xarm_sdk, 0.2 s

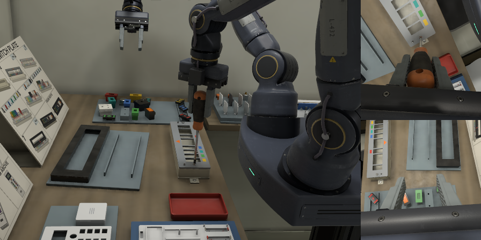R 499 -379 265, 1 67 -75, 100 -1 0, 49. L 320 7 195, -1 0 -100, -82 57 0, 33. Base. Camera 481 869 529, -12 -91 -38, -99 10 7
right.set_servo_cartesian([498.9, -379.4, 265.1, 179.8, -41.8, 89.6])
right.set_gripper_position(376)
left.set_servo_cartesian([319.8, 7.1, 195.1, 179.9, -0.3, -124.9])
left.set_gripper_position(255)
base.move(0.0, 0.0, 0.0)

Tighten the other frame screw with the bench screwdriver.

right.set_servo_cartesian([498.9, -379.5, 265.1, 179.8, -41.8, 89.6])
left.set_servo_cartesian([320.1, 8.0, 194.6, 180.0, 0.1, -150.4])
left.set_gripper_position(0)
